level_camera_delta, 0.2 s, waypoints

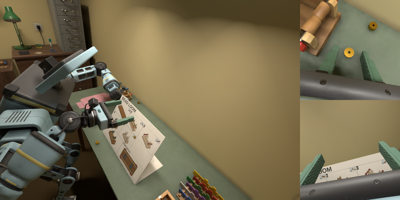R -67 387 493, 83 7 55, 55 3 -83, 110. L -114 736 1047, 39 72 58, 83 0 -56, 44. Base. Camera 770, 6 55 83, 99 -11 0

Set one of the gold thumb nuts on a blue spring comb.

R500500500 L505514508500500500500 B500500500
